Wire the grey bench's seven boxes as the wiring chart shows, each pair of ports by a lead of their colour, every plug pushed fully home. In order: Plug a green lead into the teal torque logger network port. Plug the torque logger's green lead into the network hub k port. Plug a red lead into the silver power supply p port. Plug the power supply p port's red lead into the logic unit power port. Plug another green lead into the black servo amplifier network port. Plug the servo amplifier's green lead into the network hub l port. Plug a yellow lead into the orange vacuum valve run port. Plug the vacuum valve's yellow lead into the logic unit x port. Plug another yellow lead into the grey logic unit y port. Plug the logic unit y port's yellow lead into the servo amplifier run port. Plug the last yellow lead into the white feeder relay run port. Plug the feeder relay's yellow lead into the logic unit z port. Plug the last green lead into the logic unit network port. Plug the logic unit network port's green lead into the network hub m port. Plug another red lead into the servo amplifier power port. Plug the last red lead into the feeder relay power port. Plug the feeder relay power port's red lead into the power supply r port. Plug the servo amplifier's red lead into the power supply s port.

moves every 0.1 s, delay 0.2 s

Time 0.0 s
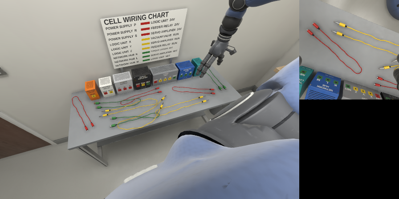C552 R594623412500600500418500443152t500408677i515590678m485590678e649483333 E465552

R500498498
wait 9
B504500496
B513499485
B525497470
B536495458
B544494450
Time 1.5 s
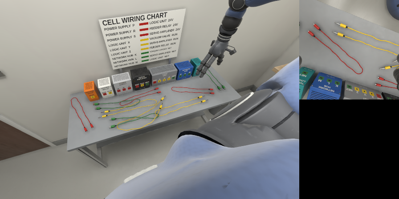C552 R594623412500600501418501443152t500408677i515590678m485590678e649483335 E465552

B548493445
B547493445
B543494450
B536495458
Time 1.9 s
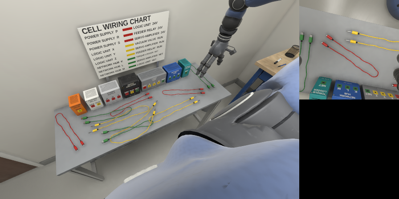C552 R594623412500600500418500443152t500408677i515590678m485590678e650483334 E465552

R500497496 B526497471
B513499486
hold
hold
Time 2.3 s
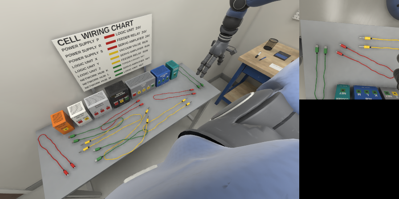C552 R594623411500600500418500443152t500408677i515590678m485590678e650482331 E465552

hold
hold
hold
E509499
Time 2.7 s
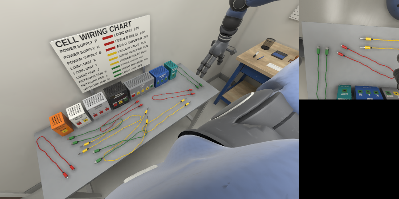C552 R594623411500600501418500443152t500408677i515590678m485590678e649482333 E465552

R500497498 E526498
E539497
E535497
hold
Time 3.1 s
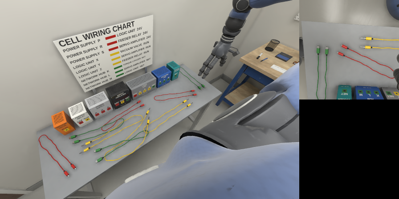C552 R600623408500600500415500447152t500408677i515590678m485590678e653483327 E467552

hold
hold
hold
hold
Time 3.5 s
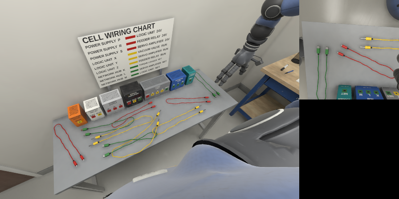C551 R620623394500600500410500457152t500408677i515590678m485590678e663483308 E474552

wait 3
R500499498
R501499499500499500500
R502499499
R503500499501498500500e505507498
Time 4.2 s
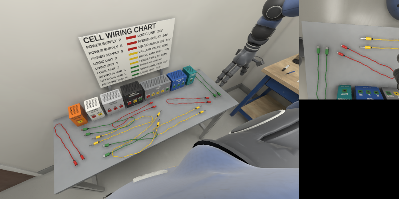C551 R621623394500600500410500457152t500408677i515590678m485590678e663483308 E474552

R503500499501497500500e507510497
R504500499501497500500e506509498
R506500500501497500500e505508498
R506501500500497500500e506510498
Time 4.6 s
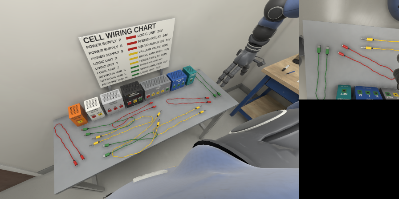C551 R623624394500600501411500454152t500408677i515590678m485590678e665484307 E474552

R507502500500496501500e507512498
R507503501501495501500e507512497
R508503500501495500500e507512497
R509503500501494500500e508514497
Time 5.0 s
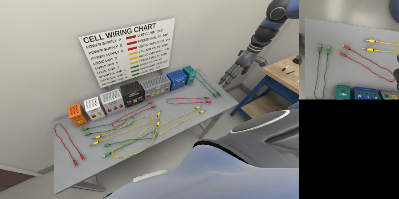C551 R626625395499600502414500450152t500408677i515590678m485590678e667488305 E474552

R510504500501494500500e508514497
R509505500501494500500e508516497
R509506500501493500500e508517497
R509506501501492500500e509518497
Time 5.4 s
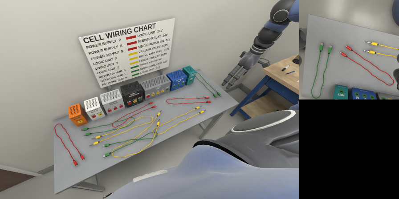C551 R630627396498600503418500442152t500408677i515590678m485590678e670493303 E474552

R509507501501492500500e508518498
R509508501501491500500e508519498
R509508501501491500500e508520498
R508508501501491500500e508520498
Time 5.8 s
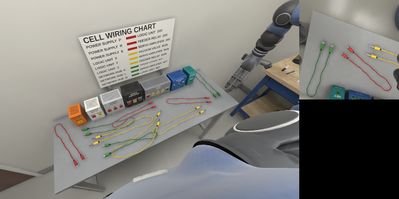C551 R634631396497600504426500433152t500408677i515590678m485590678e674499301 E474552

R507510501501490500500e507521500
R507511502501489500500e506520501
R507511502501489500500e506521501
R505511502501489500500e505522503
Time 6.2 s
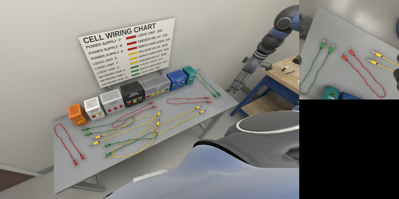C551 R638635398496600504437501423152t500408677i515590678m485590678e677507299 E474552

R504511503501489500500e505523503
R504511503500488500500e504522505
R503511503500487500500e503521506
R503511504501487499500e503522505
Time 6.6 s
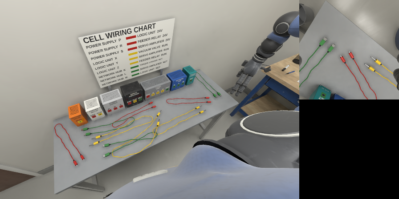C551 R641641399494600505451501413152t500408677i515590678m485590678e679516299 E474552

R501511504501487499500e502521506
R501511505501487500500e501520507
R500511505501487500500e500520509
R499510506500487499500e500519510
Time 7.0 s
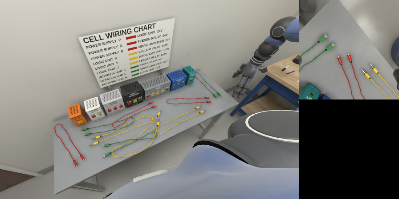C551 R642647401494600504470502405152t500408677i515590678m485590678e681525301 E474552

R499510506500487499500e499518511
R498510506501487499500e499516509
R498508507501487499500e499516509
R497507507500486499500e498515511
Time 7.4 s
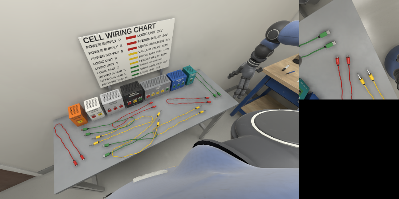C551 R643653405493600502491502400152t500408677i515590678m485590678e681533304 E474552

R496507507500486499500e498514511
R497507507501487499500e497515511
R497504508501487499500e496512512
R496504507500487499500e495509514
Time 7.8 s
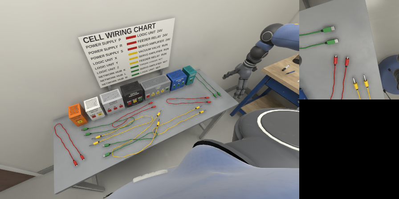C551 R642657408494600502512502401152t500408677i515590678m485590678e680540308 E474552

R496504508500488499500e496509513
R496503508501488499500e496510512
R497502507501489499500e495508511
R497501507500489499500e496507513
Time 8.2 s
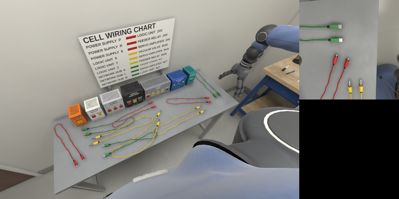C551 R641660412495600501532502405152t500408677i515590678m485590678e678544313 E474552

R497501507500489499500e495507513
R497500508501490499500e495506512
R497499506501491498500e495505510
R497499505500491498500e495504511
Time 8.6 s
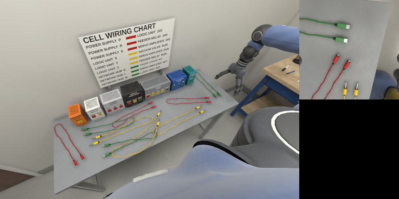C551 R639661416496600500548502412152t500408677i515590678m485590678e677547317 E474552

R498499505500492499500e495503512
R498498505500493499500e496503510
R498498505500493499500e496503509
R498498504500493499500e496503509
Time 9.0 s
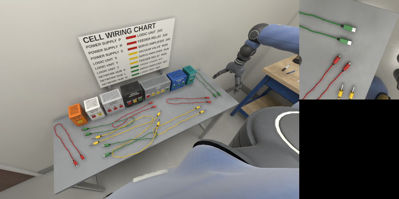C551 R639662419498600500560501420152t500408677i515590678m485590678e675548320 E474552

R498497504501494499500e496502507
R499497503501496499500e496501506
R499498501500497500500
R498498501500497500500
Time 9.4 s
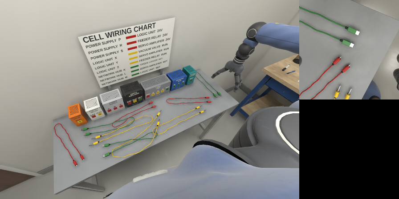C551 R638661422499600500568500427152t500408677i515590678m485590678e674549323 E474552

R499498501500498499500
R499498500500498499500
R499498499500499500500
hold
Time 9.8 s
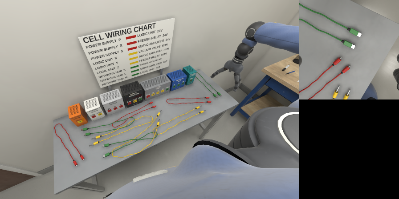C551 R638661423500600500571500430152t500408677i515590678m485590678e673549324 E474552

R500498498
hold
hold
hold
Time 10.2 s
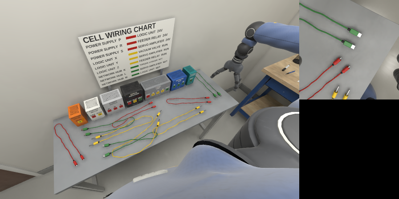C551 R638661423500600500572500430152t500408677i515590678m485590678e673549324 E474552

hold
R499497497
R499496497
hold
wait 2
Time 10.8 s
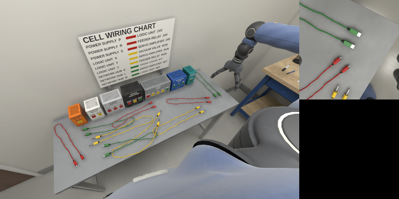C551 R638661423500600500572500430152t500408677i515590678m485590678e673549324 E474552

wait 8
Re500497503
hold
hold
hold
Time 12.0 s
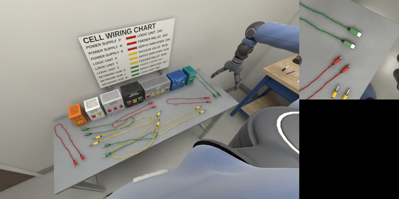C551 R638662423500600500572500430152t500408677i515590678m485590678e673549324 E474552

hold
hold
Re499498502
hold
hold
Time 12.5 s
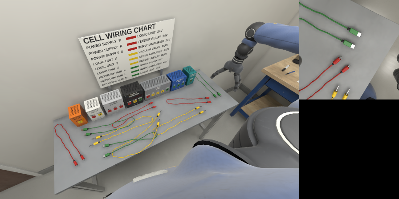C551 R638662423500600500572500430152t500408677i515590678m485590678e673549324 E474552

Re499498502
Re499498502
Re499498502
R499499498
Re499498502
hold
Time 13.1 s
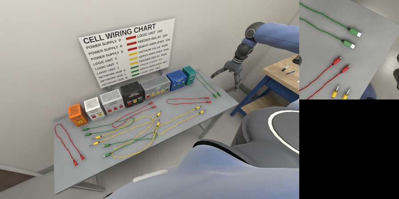C551 R638662423500600500572500430152t500408677i515590678m485590678e673548324 E474552

Re499497502
Re499498502
hold
Re499498502
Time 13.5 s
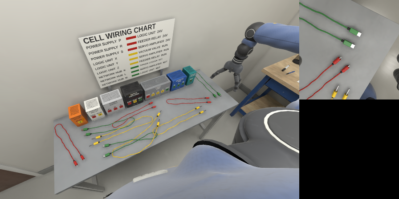C551 R638662423500600500572500430152t500408677i515590678m485590678e673548324 E474552

Re499498502
Re499498502
Re499498502
Re499498502
Re499498502
Re499498502
Re499498502
Re499498502
Re499498502
R500498498
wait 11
Re499497502
hold
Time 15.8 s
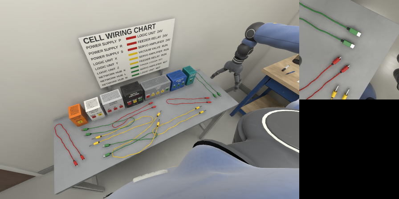C551 R638662423500600500572500430152t500408677i515590678m485590678e673548324 E474552

hold
hold
hold
hold
R500498498
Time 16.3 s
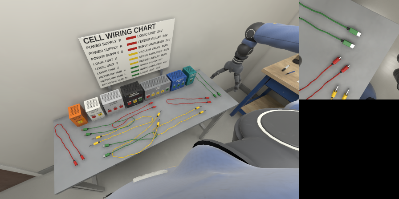C551 R638662422500600500572500430152t500408677i515590678m485590678e673547324 E474552

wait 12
R500499498
hold
hold
hold
hold
hold
hold
hold
Re498494503
R499500498500498500500t500506500i500494500m500494500
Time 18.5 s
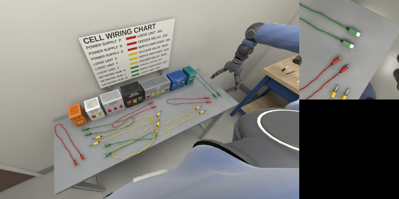C551 R639662422500600500572500430152t500408677i515590678m485590678e673547324 E474552

R499508498500489500500t500512500i500488500m500488500
R499516498500479500500t500511500i500489500m500489500e498506505
R500518499500471500500t500509499i500490499m500490499e498507505
R500519499501466501500t500507499i500490499m500490499e498508505
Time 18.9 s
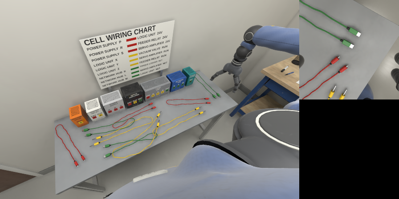C551 R638666422500600499577500436146t500415677i515583679m485583679e673548325 E474552

R500519498501462501500t500506500i500489500m500489500e498508505
R500518498501461500500t500506500i500488500m500488500e497508506
R499518498500462500500t500507500i500487500m500487500e496507507
R499519498500465500500t500508500i500488500m500488500e496507507
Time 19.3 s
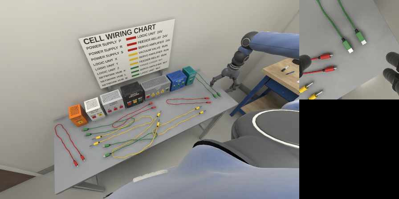C551 R639674422499600499598500482122t500426676i515570678m485570678e672549326 E474552

R500518498501472500500t500508500i500488500m500488500e497505504
R500514498501481500500t500508500i500488499m500488499e500496500
R501506498499488501500t500509500i500488495m500488495e473434537
Rt500510500i500488489m500488489e440376571
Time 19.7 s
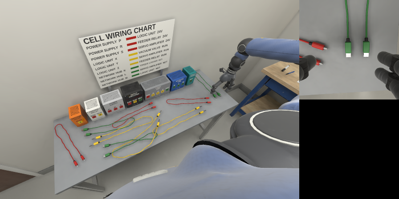C551 R638683422501600500595499532098t500434677i515555678m485555678e671551328 E474552

Rt500510500i500487484m500487484e400343605
R486505507t500510499i500489487m500489487e353329641
Rt500512492i500490493m500490493e303320676
Rt500512487i500490498m500490498
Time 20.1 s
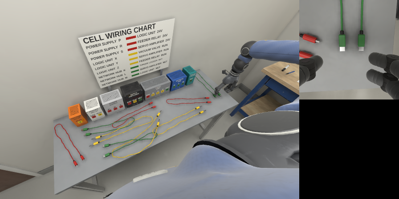C551 R645683418501600501595498530069t500446677i515538667m485538667e673545325 E474552

Rt500512484i500495500m500495500
Rt500511489i500495500m500495500
Rt500509495i500496500m500496500
Rt500507499i500496500m500496500
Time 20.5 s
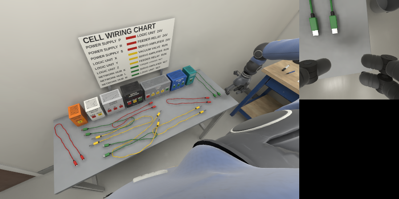C551 R662680413504600505598495521042t500462664i515526660m485526660e673529321 E474552

Rt500505500
Rt500506500
Rt500504499i500499499m500499499
Rt500501500i500499500m500499500
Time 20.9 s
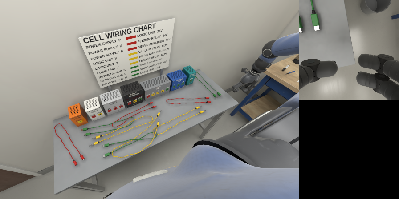C551 R671673414508599509598490519028t500472659i515522660m485522660e667511326 E474552

Rt500501499i500498499m500498499
Rt500505498i500495498m500495498
Rt500502500i500501500m500501500
Ri500502501m500502501
